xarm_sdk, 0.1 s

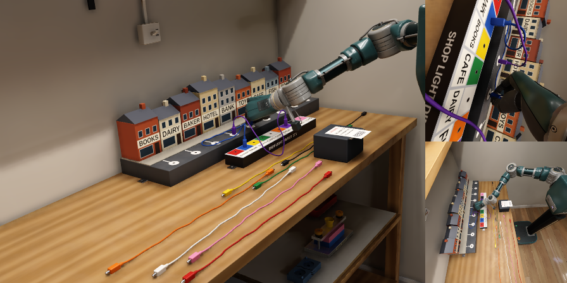R 724 -143 70, 63 -54 -56, 63 77 -2, 0, tips 15 44 123, 15 64 128, 7 45 64, -10 42 57, -22 41 52. Base. Camera -221 1153 550, 63 -71 -32, -77 -64 -8
arm.set_servo_cartesian([724.0, -143.3, 70.2, -177.8, 56.2, 142.4])
arm.set_gripper_position(0)
arm.move_thumb(15.5, 43.9, 122.8)
arm.move_index(14.7, 64.5, 127.5)
arm.move_middle(6.6, 44.9, 63.6)
arm.move_ring(-10.4, 42.2, 57.0)
arm.move_little(-22.2, 40.9, 51.6)
base.move(0.0, 0.0, 0.0)

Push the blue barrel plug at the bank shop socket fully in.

arm.set_servo_cartesian([723.2, -144.9, 69.1, -177.3, 56.1, 142.7])
arm.set_gripper_position(110)
arm.move_thumb(15.0, 24.2, 124.3)
arm.move_index(15.2, 68.4, 125.4)
arm.move_middle(6.6, 42.8, 72.3)
arm.move_ring(-9.9, 39.7, 64.6)
arm.move_little(-21.2, 38.5, 58.2)
